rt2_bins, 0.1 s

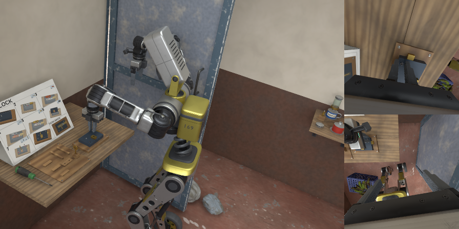R 304 -181 1152, 0 0 -100, 0 -100 0, 110. L 473 0 869, 1 0 -100, -99 16 -1, 16. Base. Camera -237 1425 2005, 16 -83 -53, -95 -27 14

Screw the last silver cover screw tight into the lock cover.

0 128 128 128 128 128 128 0 128 128 128 128 128 129 255 128 128 128
